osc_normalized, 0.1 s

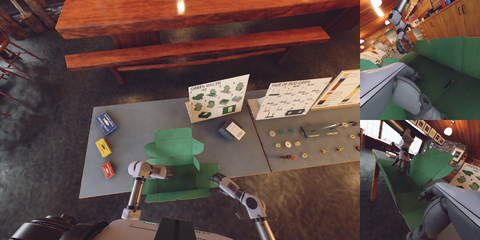R 146 -233 844, -5 30 -95, 64 74 20, 76, tips 15 2 124, 25 92 126, 5 93 125, -15 92 122, -37 90 109. L 154 112 808, -6 -12 -99, -1 99 -12, 96, tips 45 33 110, 26 -105 125, 5 -108 124, -16 -106 122, -40 -102 103. Base. Head 8 68. Camera 216 8 1693, 36 5 -93, 14 -99 0

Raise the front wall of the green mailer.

[-0.118, -0.068, -0.028, -0.047, -0.022, 0.028, -0.87, 0.000, 0.000, 0.000, 0.000, 0.000, 0.000, 0.000, 0.000, 0.000, 0.000, 0.000, 0.000, 0.000, 0.000, 0.000, 0.000, 0.000, 0.000, 0.000, 0.000, 0.000, -1.00, 0.000, 0.000, 0.000, 0.000, 0.000, 0.000, 0.000, 0.007, 0.007, 0.000, 0.000, 0.000, 0.000, 0.000, 0.000, 0.000, 0.000, 0.000, 0.000, 0.000]
